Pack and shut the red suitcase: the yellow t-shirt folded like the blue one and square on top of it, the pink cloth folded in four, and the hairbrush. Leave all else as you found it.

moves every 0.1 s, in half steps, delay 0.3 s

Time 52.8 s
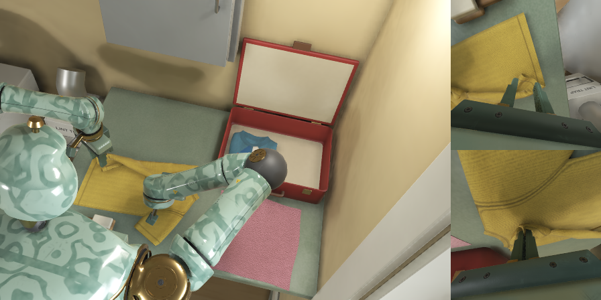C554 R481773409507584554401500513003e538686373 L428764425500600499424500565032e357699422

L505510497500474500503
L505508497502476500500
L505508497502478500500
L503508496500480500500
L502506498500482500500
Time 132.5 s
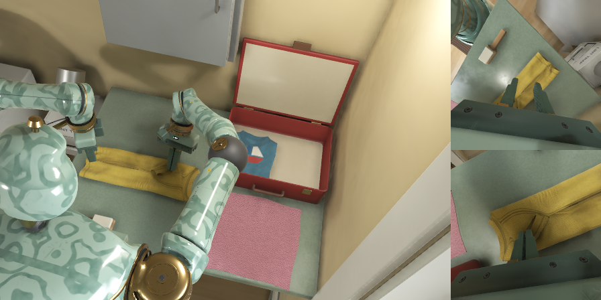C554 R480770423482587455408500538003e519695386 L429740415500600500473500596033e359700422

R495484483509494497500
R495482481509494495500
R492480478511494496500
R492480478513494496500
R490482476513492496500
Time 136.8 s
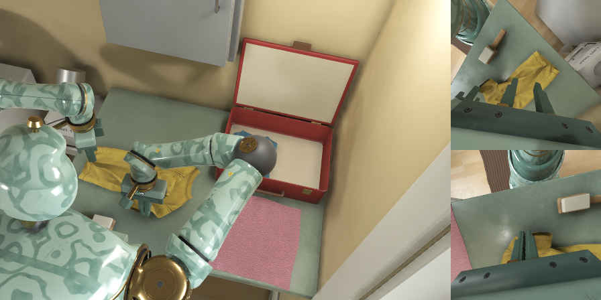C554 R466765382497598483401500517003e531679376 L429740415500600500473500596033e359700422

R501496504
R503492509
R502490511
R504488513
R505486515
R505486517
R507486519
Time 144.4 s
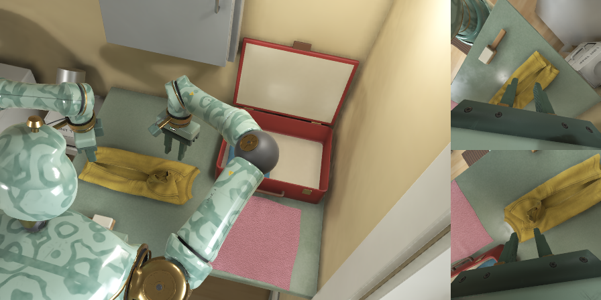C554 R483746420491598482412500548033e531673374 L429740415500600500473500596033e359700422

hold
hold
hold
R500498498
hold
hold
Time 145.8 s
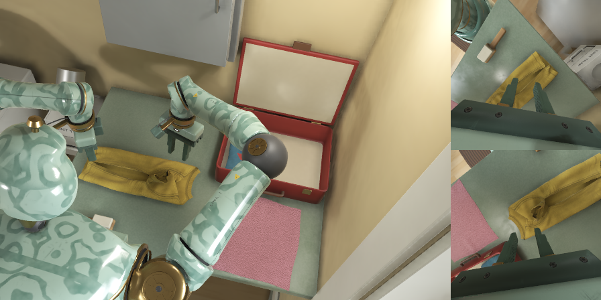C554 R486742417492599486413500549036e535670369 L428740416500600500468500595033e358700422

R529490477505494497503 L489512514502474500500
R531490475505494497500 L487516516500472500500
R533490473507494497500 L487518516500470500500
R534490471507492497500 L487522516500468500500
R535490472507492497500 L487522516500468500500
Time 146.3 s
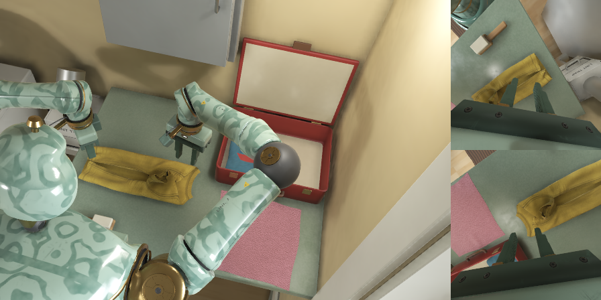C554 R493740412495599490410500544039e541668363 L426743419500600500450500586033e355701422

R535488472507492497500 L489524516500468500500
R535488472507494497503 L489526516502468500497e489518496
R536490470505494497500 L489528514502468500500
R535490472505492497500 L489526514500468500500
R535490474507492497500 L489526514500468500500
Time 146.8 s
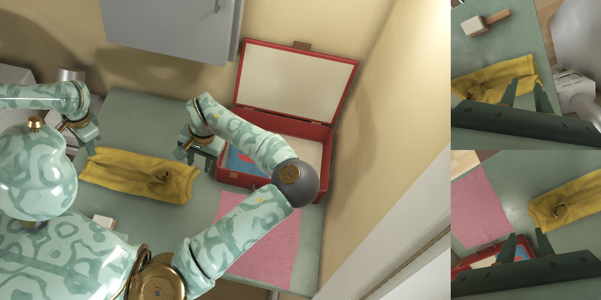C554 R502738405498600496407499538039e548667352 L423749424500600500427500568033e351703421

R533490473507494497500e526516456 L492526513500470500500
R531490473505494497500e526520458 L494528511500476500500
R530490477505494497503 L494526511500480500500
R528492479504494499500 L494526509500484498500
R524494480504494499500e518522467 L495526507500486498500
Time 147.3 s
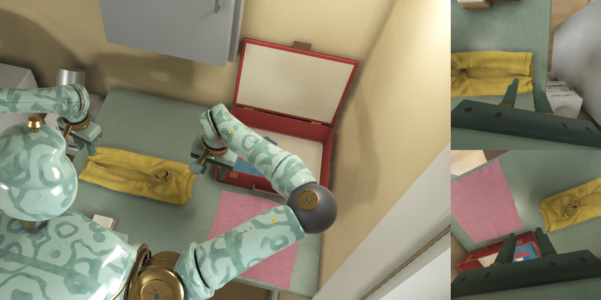C554 R511735398500600502405499532042e555668339 L420756428500600500410500544030e349707420

R519494483504496499500e515520472 L495524505502488500500
R519494485502496498500e510516479 L497520506500488500500
R517494487502496498500 L497516506500490500500
R510496490502498498500 L497514504500494500500
R505498495
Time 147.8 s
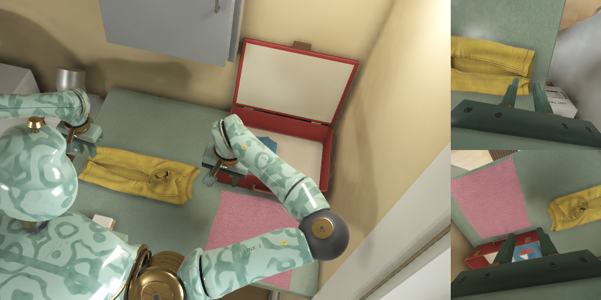C554 R518733393501600507404499527045e560673330 L419764431500600500405500530030e347711419

L500502500
hold
hold
L503502496
L505506497500500498503
L507510495
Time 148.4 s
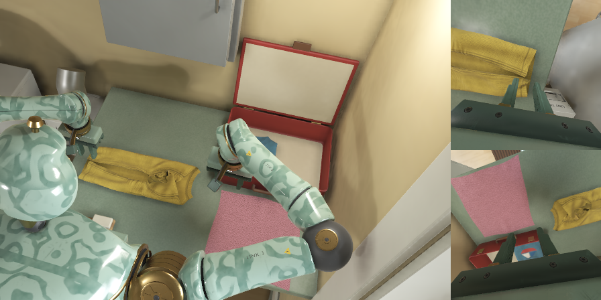C554 R521733391502600509403500525045e562675326 L419767432500600500403500525030e347713418

L507514495499500496500
L507518495499500496500
L507520497499498496500
L504520499499500496500
L502520498499500496500
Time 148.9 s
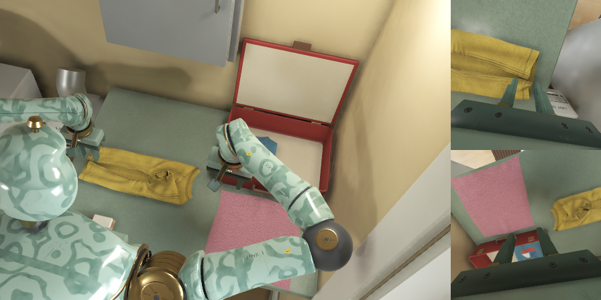C554 R521733391502600508403500526045e562675326 L420769431502600500403502526033e348714418

L500518500
L498514498
L500510500
L500508500
hold
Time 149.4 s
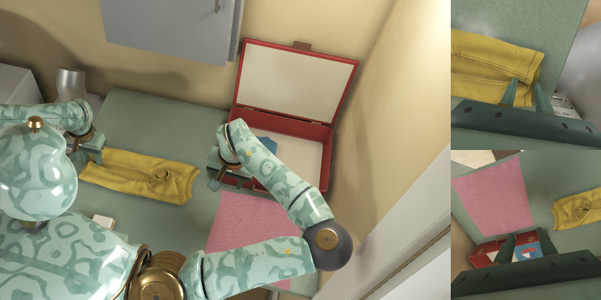C554 R521733391502600508403500525045e562675326 L421775431505600499403505525033e347719417

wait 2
L500504498
L500506498500500500497
hold
L502504498500500500496
L505504497
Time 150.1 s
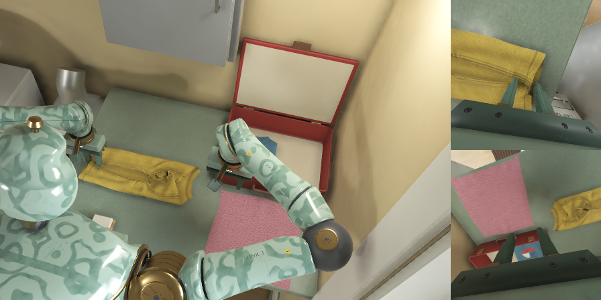C554 R521733391502600508403500526045e562675326 L421776431505600499403505525033e347720417

L505504497500500500495
L505504497
L505504497498500498496
L504504499
L504504499500500500495
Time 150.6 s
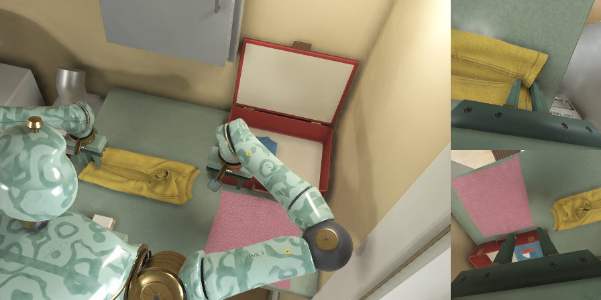C554 R521733391502600508403500525045e562675326 L422776431505600500403505525021e348720417

L505504497
L505504497500500500496
L505504497
L505504497498500500497
L507504497
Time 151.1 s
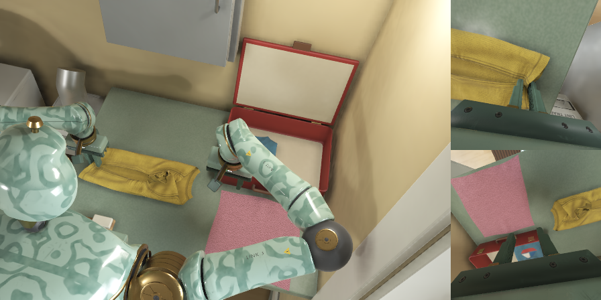C554 R521733391502600508403500526045e562675326 L423776430505600499403505525013e349720417

L504504499500500500503
L502504498
hold
hold
L500504498500500500495
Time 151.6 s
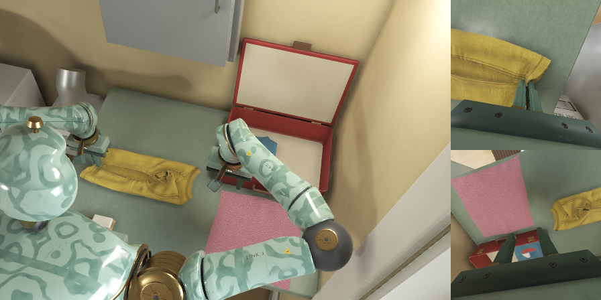C554 R521733391502600508403500526045e562675326 L424776430505600499403506525005e350720418

hold
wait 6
L502498498
L506494499498500498500
L509488497
L511482496499500496500
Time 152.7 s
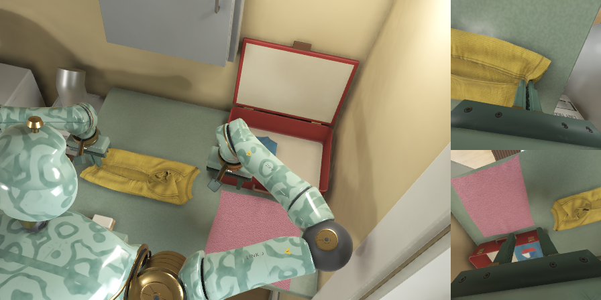C554 R521733391502600508403500526045e562675326 L424776430506600499403506525003e350720418

R500498498 L515476495499502496500
L517474495499500494500e508498503
L519474495499500494500
L521474494497500491500
L521472494498500489500
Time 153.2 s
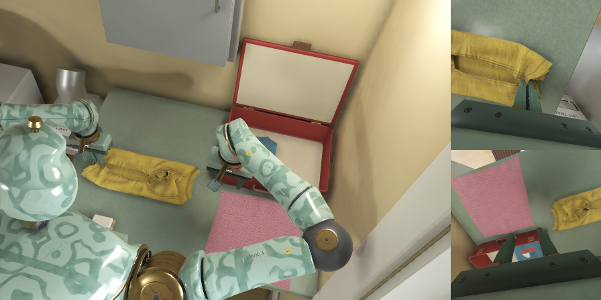C554 R521732391502600508403500526045e562675326 L427772429509600498404509525003e351718418

L521472494498500489500
L523474496497500491500
L523476496497500491500
L521478494497500491500
L519478493497500491500
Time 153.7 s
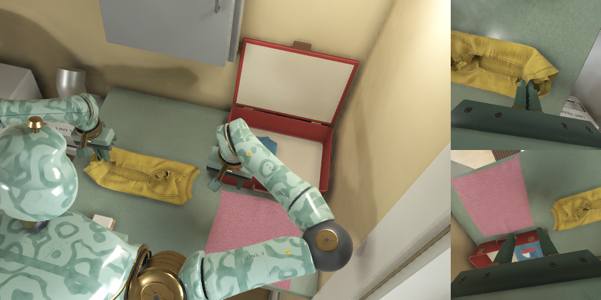C554 R521732391502600508403500526045e562675326 L433765428516599496405517525003e352717419

L517482495497500491500
L517486495499500494500
L513490496499500494500
L511490498
hold
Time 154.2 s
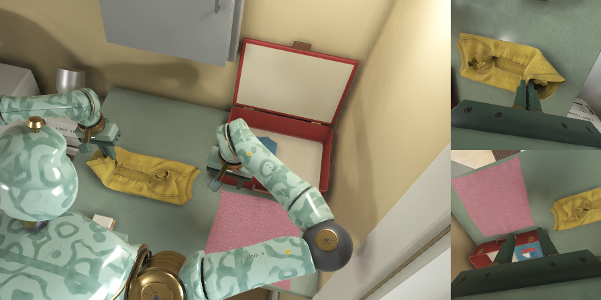C554 R521732391502600508403500526045e562675326 L438760426523597494406524524003e354716420

hold
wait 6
L500498498
L503494496500500498500
L507490497499500496500
L511488498499500496500
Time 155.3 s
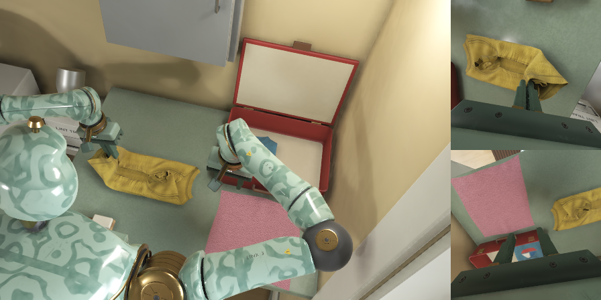C554 R521732391502600508403500526045e562675326 L440758426525597494407526524003e355716420

L513486496499500496500
L515482495499500494500
L517480495499500492500
L521480494497500491500
L523478494497500491500
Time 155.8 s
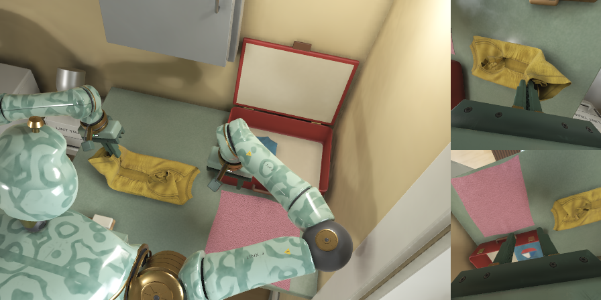C554 R521732391502600508403500526045e562675326 L442756425528596493407529524003e356715420

L525476494497500491500
L526476492497500491500
L528476493498500489500
L530476493498500487500
L532478493498500487500
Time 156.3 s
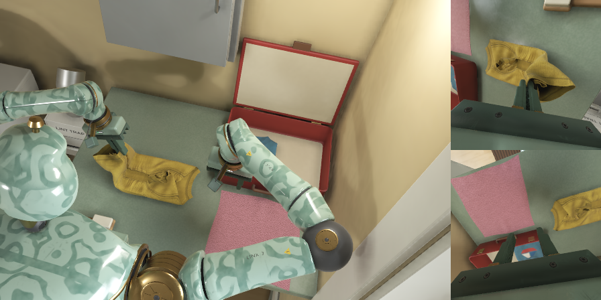C554 R521732391502600508403500526045e562675326 L448750424535593491410536523003e358714421

L534480492498500487500e520510500
L534486492498500489500e520514500
L532494491496500489500
L530502491498500489500
L528506493498500489500
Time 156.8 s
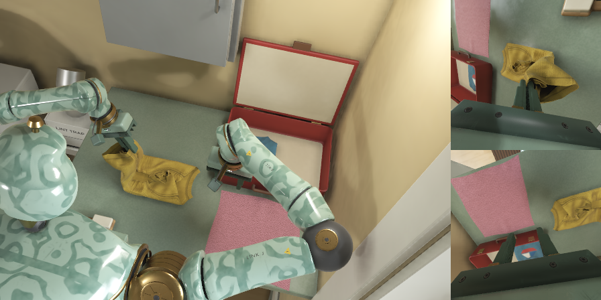C554 R521732391502600508403500525045e562675326 L457745422544589489414545523003e363714421

L526512492498500489500
L526516492498500489500
L524518492499500492500
L521520494499500494500
L517520495499500494500
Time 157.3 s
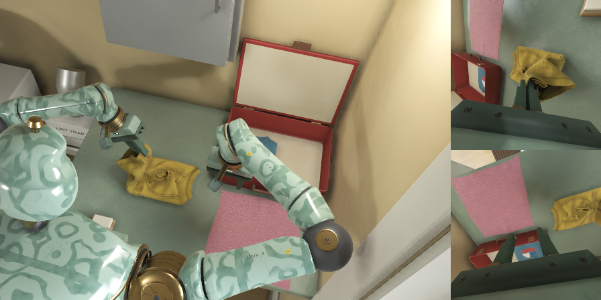C554 R521732391502600508403500525045e562675326 L465746420552585487418553521003e367719421

L515520497499500494500
L511516496499500494500
L509512495
L505506497
L502502498
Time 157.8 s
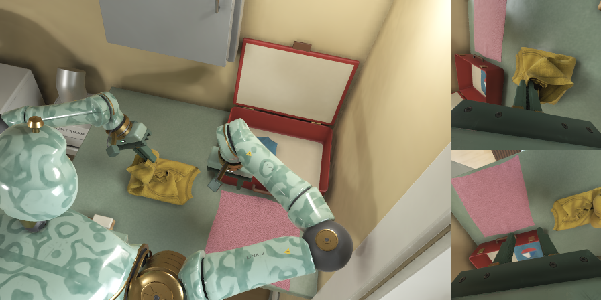C554 R521732391502600508403500526045e562675326 L470752419556582486421558521003e369725419

hold
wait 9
L502502498
L507506497498500498500
L511510496499500496500
L515510497
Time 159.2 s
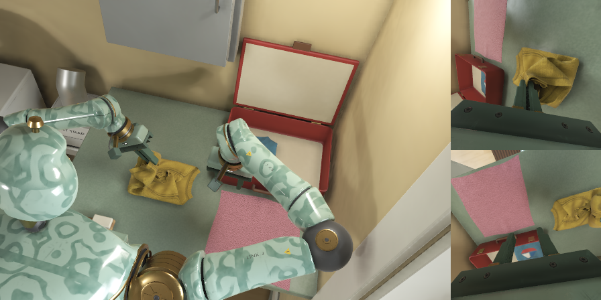C554 R521732391502600508403500526045e562675326 L471753419557581486422559521003e370727418

L517512497499500496500
L519516495499500496500
L523518494499498494500
L525518494499498494500
L523520494499500494500
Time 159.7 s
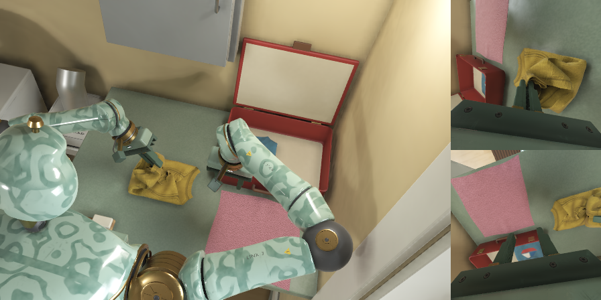C554 R521732391502600508403500526045e562675326 L474757418559579484423561520003e372730417

L524520492
L526520492499500496500
L526520492499500496500
L523520494
L521518496501500496500
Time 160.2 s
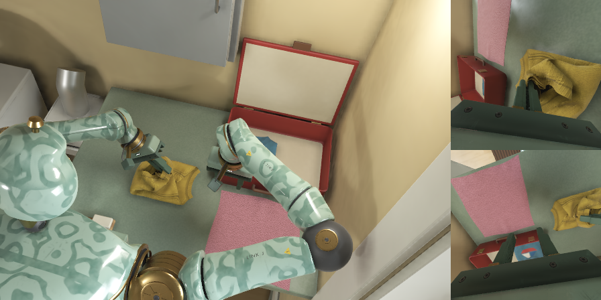C554 R521732391502600508403500526045e562675326 L481762416562577484426564519003e376735415

L517516495
L515514495
L513510494
L511508498500500498500
L504504499
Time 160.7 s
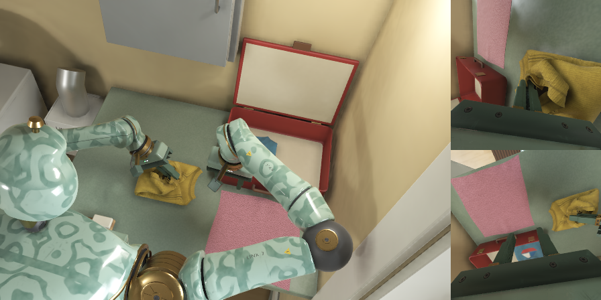C554 R521732391502600508403500526045e562675326 L486767415564575483428566519003e380739413

hold
hold
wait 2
L502500498498500500510
L507500497498500500513
L509500497
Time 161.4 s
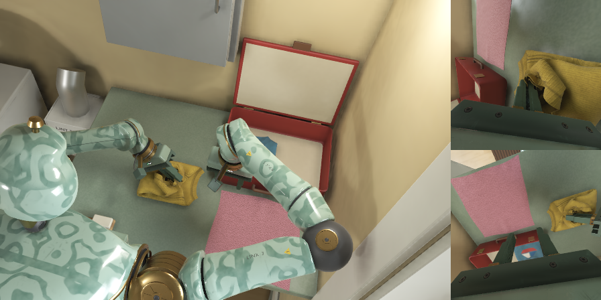C554 R521732391502600508403500526045e562675326 L488769414565574484428567520003e382740412

L509502497500500500508
L509502497
L511502496
L509496495502500502500
L509488497503498505500
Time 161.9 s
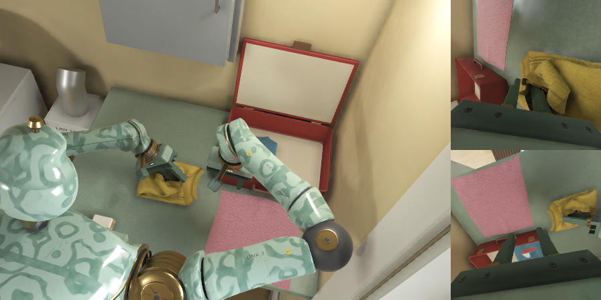C554 R521732391502600508403500526045e562675326 L490769414565574483428567519024e384740411

L507482497503498507500
L507478497503500509503
L502474498502502511500
L498470500503500515500
L490466500505500517500
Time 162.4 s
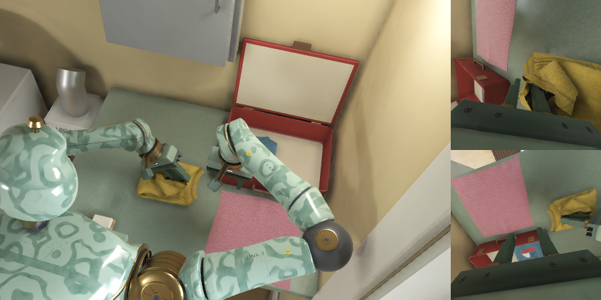C554 R521732391502600508403500526045e562675326 L492767413562577485426564519024e387737412

L484464501505500517500
L480466500505500517500
L477466502505500519500e512458510
L477468502504500521500
L475468502504500521500
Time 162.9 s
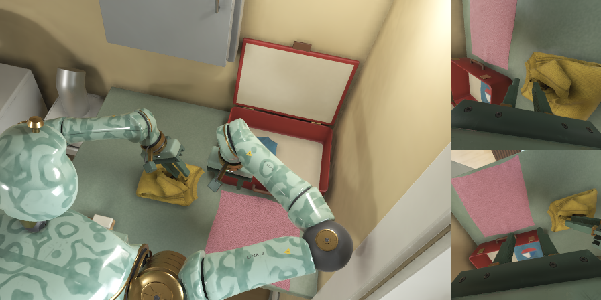C554 R521732391502600508403500525045e562675326 L490759413551585488418553522027e391727416

L473472503505500519500
L471474503503502517500
L473478503503500517500
L473480501503500517500
L475484502503500515500
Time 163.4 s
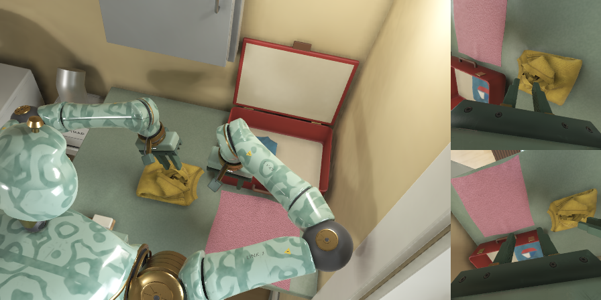C554 R521732391502600508403500526045e562675326 L484751414535593492410536523027e394715418

L477486502504500513500
L482490501502500511500
L486492501501500506500
L492496501
L496498499
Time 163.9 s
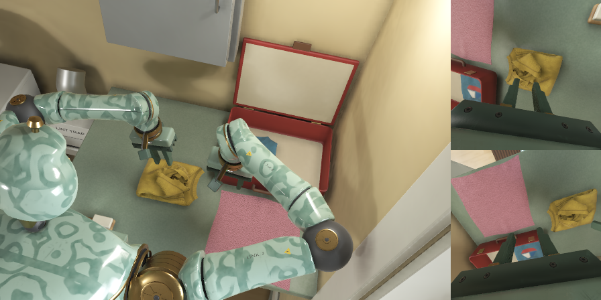C554 R521732391502600508403500525045e562675326 L478746415523597495406523524027e394706420

hold
hold
R501498504500514500500 L498498498502500500500
R500498510498528502500 L494498497
R500500514498534502500 L492500497
R498500514500534502500 L493500495502500500503
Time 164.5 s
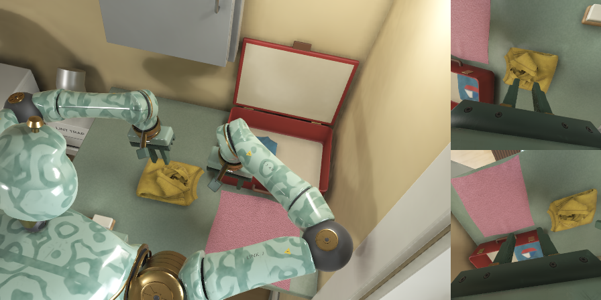C554 R521732391502600508403500526045e562675326 L476746415521598495405522524027e393705420

R500498514500534502500 L493500495
R498498512500534502500 L493498495502500498500
R498500512500534502500 L491500494502500498500
R496498513500534502500 L489500494
R496498513498532502500 L489500492502498500500
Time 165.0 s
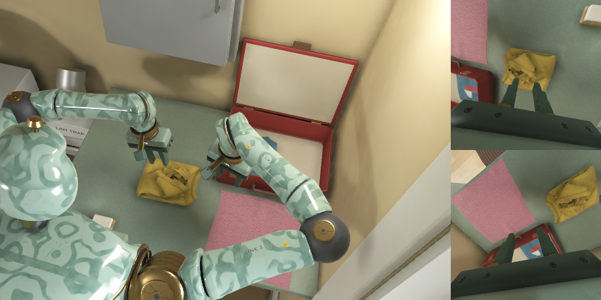C554 R521732394503600506415499552045e560674330 L475746414521598497405521525030e392704420

R496500513498532502500 L489500492504498501500
R494500513500534502500 L489500492504500499500
R494498513500534502500 L489500492504500499503
R494498513500534500500 L487500492
R493498515500534500497e491490515 L487500492502500498500
